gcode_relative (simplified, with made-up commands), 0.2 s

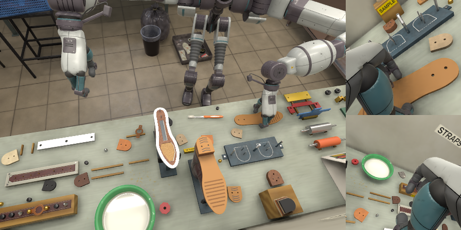R 854 -458 375, 0 0 -100, 100 5 0, 30, tips 24 24 133, 24 93 135, 9 54 92. L 676 239 11, -1 0 -100, -97 -24 1, 38, tips 22 -18 143, 22 -98 145, 8 -54 93. Base. Camera 1247 -159 909, -51 -3 -86, -12 99 3

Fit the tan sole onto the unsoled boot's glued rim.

T1 G91 G1 X0.0 Y0.0 Z0.0 A0.0 B0.0 C0.0 S29.3
T2 G91 G1 X-0.1 Y0.0 Z-1.8 A0.0 B0.0 C0.0 S37.0
T2 M100 (thumb) 0.4 -1.1 -2.5
T2 M100 (index) 0.6 1.5 -2.5
